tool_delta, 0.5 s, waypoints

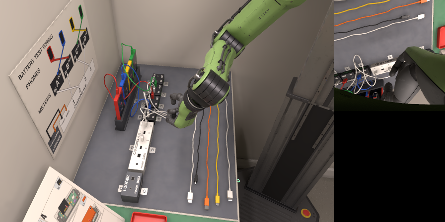R 12 606 591, -57 38 73, 5 90 -43, 8, tips 18 30 106, 18 64 108, 6 43 74, -10 40 66. Base. Camera 824, 0 73 69, 100 0 0

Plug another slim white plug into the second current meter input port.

R501500501500501500501t500500501i499499500m500500500r500500500 B505499356
